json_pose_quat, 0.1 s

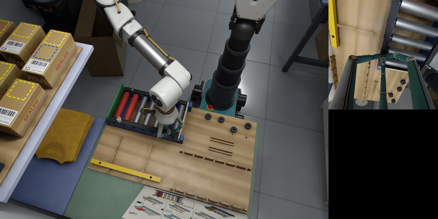R 529 -222 862, -2 3 -100, -95 30 3, 15, tips 0 -14 198, 11 6 199, -13 8 200. Base. Camera 921 -117 1765, -47 -14 -87, -26 96 -2
{"arm": {"position": [0.529, -0.222, 0.862], "rotation": [0.000, -0.590, 0.807, 0.019], "gripper": 0.015, "thumb": [0.000, -0.014, 0.198], "index": [0.011, 0.006, 0.199], "middle": [-0.013, 0.008, 0.200]}, "base": [0.000, 0.000, 0.000]}

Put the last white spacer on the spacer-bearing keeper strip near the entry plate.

{"arm": {"position": [0.530, -0.221, 0.869], "rotation": [0.000, -0.588, 0.809, 0.019], "gripper": 0.018, "thumb": [0.000, -0.015, 0.198], "index": [0.013, 0.007, 0.199], "middle": [-0.015, 0.009, 0.199]}}
